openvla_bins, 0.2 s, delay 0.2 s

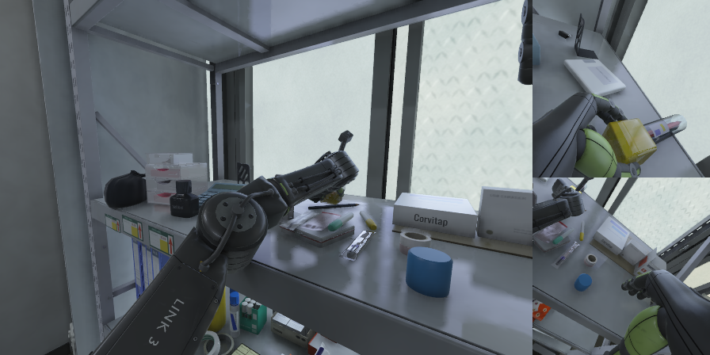R 160 -73 119, 0 99 14, 62 -11 78, 96, tips 15 -12 123, 21 106 124, 4 106 125, -13 107 122, -28 104 102. L 194 44 721, 56 43 70, 75 8 -65, 50, tips 15 -12 124, 24 -78 125, 6 -77 125, -10 -41 63, -21 -39 57. Camera 1496, 0 -99 -14

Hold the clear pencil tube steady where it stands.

128 128 128 128 128 128 255 128 128 128 128 128 128 128 128 128 128 128 128 128 128 128 128 127 128 130 130 126 92 128 128 128 128 128 128 128 128 128 128 127 127 127 128 126
